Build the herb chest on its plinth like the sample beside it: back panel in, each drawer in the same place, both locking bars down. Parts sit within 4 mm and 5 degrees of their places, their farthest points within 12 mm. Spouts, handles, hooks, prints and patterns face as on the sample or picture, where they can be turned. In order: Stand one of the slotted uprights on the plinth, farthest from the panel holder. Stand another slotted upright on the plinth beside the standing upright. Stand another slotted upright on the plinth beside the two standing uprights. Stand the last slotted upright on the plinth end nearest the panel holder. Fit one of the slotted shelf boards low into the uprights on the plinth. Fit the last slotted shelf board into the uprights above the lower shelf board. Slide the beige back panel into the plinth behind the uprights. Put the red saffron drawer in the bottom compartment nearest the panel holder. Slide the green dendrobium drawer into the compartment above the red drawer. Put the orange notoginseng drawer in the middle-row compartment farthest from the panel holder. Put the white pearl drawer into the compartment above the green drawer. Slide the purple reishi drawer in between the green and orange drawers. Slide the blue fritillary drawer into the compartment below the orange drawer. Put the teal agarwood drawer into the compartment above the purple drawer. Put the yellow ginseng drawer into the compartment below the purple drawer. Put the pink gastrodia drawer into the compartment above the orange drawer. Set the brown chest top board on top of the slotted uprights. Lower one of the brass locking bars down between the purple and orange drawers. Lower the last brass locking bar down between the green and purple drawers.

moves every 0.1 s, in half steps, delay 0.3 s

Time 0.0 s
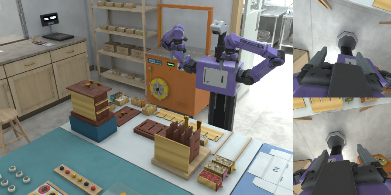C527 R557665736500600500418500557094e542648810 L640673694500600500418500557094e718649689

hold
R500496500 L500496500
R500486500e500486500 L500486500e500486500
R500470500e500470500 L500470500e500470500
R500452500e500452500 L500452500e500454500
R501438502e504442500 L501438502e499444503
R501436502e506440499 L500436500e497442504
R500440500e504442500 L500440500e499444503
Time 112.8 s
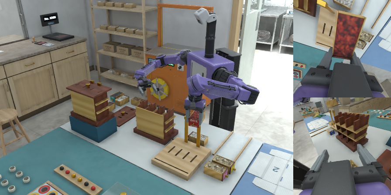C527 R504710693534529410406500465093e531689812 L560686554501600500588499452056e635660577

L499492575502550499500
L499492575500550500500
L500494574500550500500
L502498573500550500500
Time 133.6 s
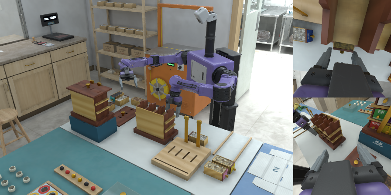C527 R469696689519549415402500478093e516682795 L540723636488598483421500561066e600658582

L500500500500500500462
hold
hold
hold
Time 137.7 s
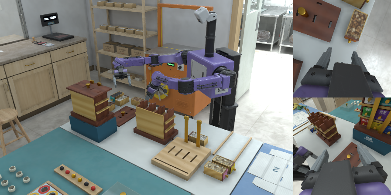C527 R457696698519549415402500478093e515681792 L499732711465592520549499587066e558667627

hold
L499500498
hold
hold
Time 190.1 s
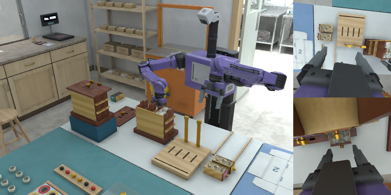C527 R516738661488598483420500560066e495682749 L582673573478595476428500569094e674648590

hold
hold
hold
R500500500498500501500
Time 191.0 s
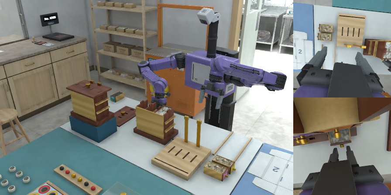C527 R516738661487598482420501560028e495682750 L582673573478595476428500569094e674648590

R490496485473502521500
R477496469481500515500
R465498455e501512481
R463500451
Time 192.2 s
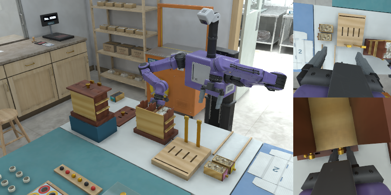C527 R508737651472588462421501561028e495685750 L582673573478595476428500569094e674648590

R535482545501494502500 L501498502498472496500
R536482547501484502538 L502496504497462495500
R524488537504472503500e503492546 L502496504497456495500
R511494526505462504500e505494545 L502498504497452495500
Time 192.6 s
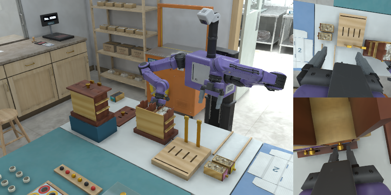C527 R511736654472588462421501561028e495685752 L582674573479595475424500565094e674648590

R499498519505454504500e508494545 L502498504497450495500
R492498515505452504500e508490545 L503498505497450495500
R487498518505452504500e509488547 L504498507497450495500
R482498521503452505500 L503496510497452495500
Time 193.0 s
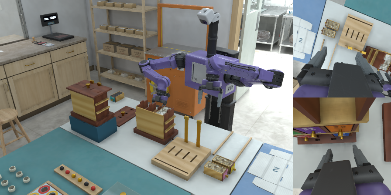C527 R514734660476588459412498547066e496683759 L583673573489595470410504544094e670644590

R477498525503452505500 L503498510497452495500
R474498527503452505500 L502496508497452495500
R470498529505452506500 L503498510500450496500
R467498531505452506500 L503498510500450496500
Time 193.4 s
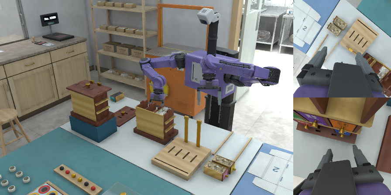C527 R512734663486589456402494520066e497681767 L583673574501594467402507516094e665640590

R463498533505450506500 L504498512500450496500
R460498536505452504500 L502496512497452495500
R459498537503450505500 L503496514497452495500
R458500540503452505500 L501496515497452495500
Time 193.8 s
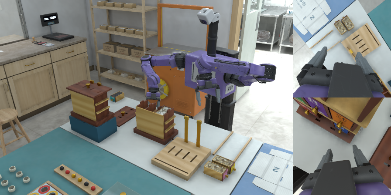C527 R507733668495590456401491492066e500678774 L584672576514594469401510487094e659636591

R456500541503450505500 L502496517500452496500
R456500541505452506500 L502496517500452496500e472474515
R454498542505452506500 L502496517500452496500e474466520
R453498545505452506500 L501496520497450495500e474462525
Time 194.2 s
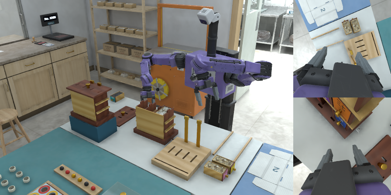C527 R500733674505590458407489465066e502675780 L584672578525593473409512460094e654632592

R451498548503450505500 L501494520497450495500e475468522
R450500551503450505500 L502496521499450494500e475470522
R449500554505452504500 L501496520500452496500e478470523
R447500555505452506500 L501496520500452496500e479474520
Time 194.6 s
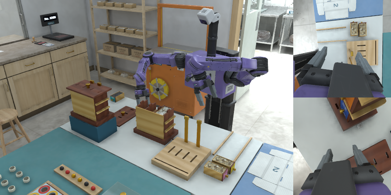C527 R492733682513592463421487440066e503674783 L584671581534592481425514435094e650628595

R447500555505452506500 L499496521500452496500e479478520
R445500555504452507500 L499496521499452494500e481486515
R444500556504452507500 L498498522499452494500e483490511
R442500557505452504500 L498498522500452496500e485490510
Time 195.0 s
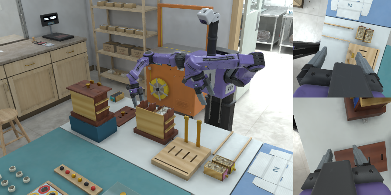C527 R484733691520593470442487420066e504673785 L584670585541591491447516417094e646623599

R442500557505452504500 L498498522500450496500
R443500559505452506500 L498498522500450496500e492494506
R441500560505452506500 L498498522500450496500e493496504
R441502560505452506500 L498500522500452496500e497500499
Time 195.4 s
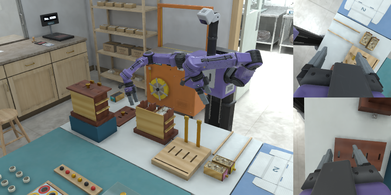C527 R474733700525594478467487406066e504673784 L584670588545589503473517405094e642620601

R440502558505452506500e491508482 L498500522500452496500
R440502558504452507500e491510482 L495500521500452496500
R438502559504452507500e491510482 L495500521500450496500e506510490
R438502559505452504500 L495500521503450496500e509508491
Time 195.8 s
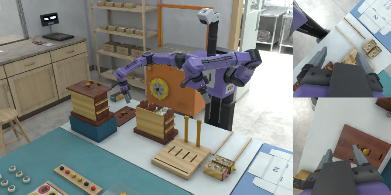C527 R464733710527596488495489401066e503674782 L584670592544588516502517401094e641620602

R437502562505452506500 L495502521503450496500
R437502560505452506500 L492502520503452496500
R435500561504452507500 L492502520500452496500
R435500561504452507500 L492504520500450496500
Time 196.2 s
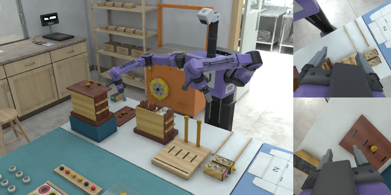C527 R454733720526597498523491403066e501675779 L583670596540587529531517406094e642621600

R433500562504452507500 L492502520500450496500
R433500562505452506500 L492502520503450496500
R432502560505452506500 L491502518503452496500
R434502559505454506500 L490504519503450496500
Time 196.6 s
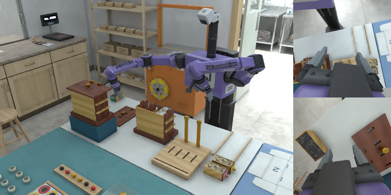C527 R443734731522597506550494413066e500676775 L581670599532586539556516419094e645625597

R443500550503460505500e494512476 L490504519500450496500
R457500538503470505500e492510480 L489504522500450496500
R475500522 L488504520501450497500
L488504520503450496500
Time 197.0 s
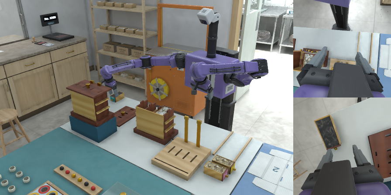C527 R432734741516598514572498430066e498676771 L580671602521585548577515439094e649630594

R496498502501498502500 L488502520503450496500
L488504520503450496500
L488504520503452496500
L486504521503450496500
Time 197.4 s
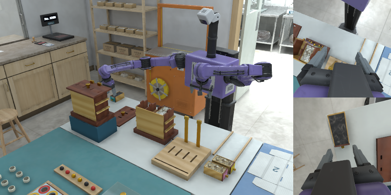C527 R427734745513598517578500438066e497678768 L578671606508585553592513464094e654634591

L486504521503450496500
L486504521503450496500
L486504521503450496500
L486504521503450496500
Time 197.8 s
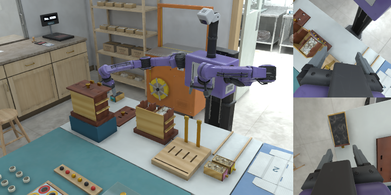C527 R427734745513598517579500438066e497678768 L575672609495584554599512492094e660637591

L484506522503450496500
L484506522503452496500
L484506522503452496500
L484504522503452496500
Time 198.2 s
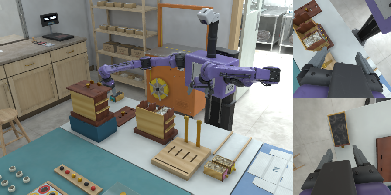C527 R427734745513598517579500438066e497678768 L573673613481583552597509521094e665640591

L484506522504450498500
L486506521504450498500
L485504519504450498500
L485504519504450495500
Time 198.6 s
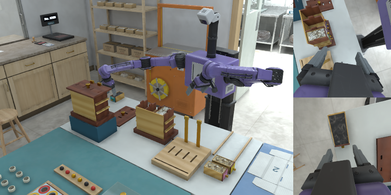C527 R427734745513598517579500438066e497678768 L570674616469583546588507547094e670641591

L483504520504450495500e508502503
L484506522504450495500
L486506521505452497500
L488504520505454497500
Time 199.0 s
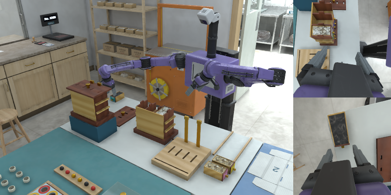C527 R427734745513598517579500438066e497678768 L567675620458583537570504571094e673642592

L490504516504462498500
L491502514504470498500
L495502507502482499500
hold
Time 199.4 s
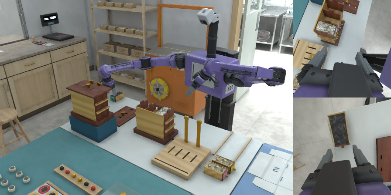C527 R427734745513598517579500438066e497678768 L565676623451583526548501588094e674642592

hold
hold
hold
hold
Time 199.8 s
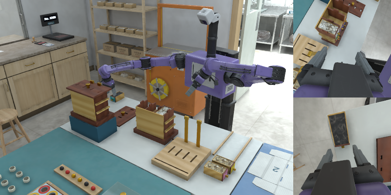C527 R427734745513598517579500438066e497678768 L564676624449583521539500592094e673640593

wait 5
R502512504
R505526506
R508546511498500501500
R511554512
R510552511
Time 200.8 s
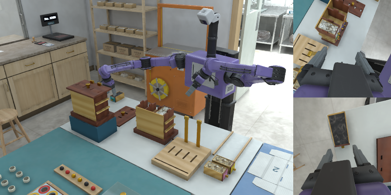C527 R427735745513598517579500438066e497678768 L564676624449583521539500592094e673640593

R507540510
R505524504
hold
hold
